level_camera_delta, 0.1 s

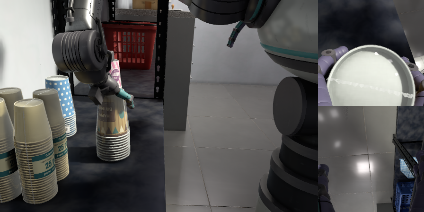R 226 61 646, 0 100 0, -100 0 0, 83, tips 0 -50 96, 8 49 97, -8 49 97. L -82 182 515, 21 71 67, 95 0 -30, 51, tips 0 33 96, 8 -28 96, -8 -31 97. Camera 290, 1 34 94, 100 -4 0

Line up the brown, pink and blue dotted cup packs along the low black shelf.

R500500500 L500483500500500500528t500516499i500480499m500489500
